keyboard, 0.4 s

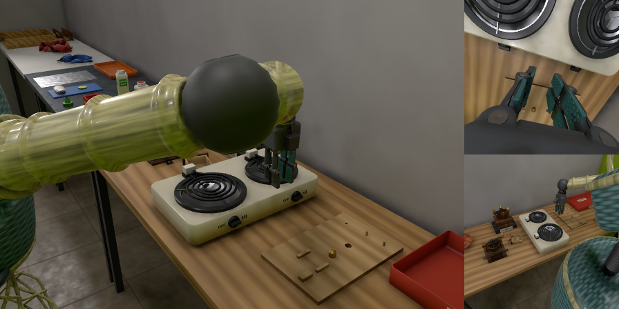R 115 510 911, 0 100 2, 83 -1 56, 32. Base. Camera 667, 0 44 90, 100 1 0

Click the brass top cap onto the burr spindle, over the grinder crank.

> d67 f40 s77
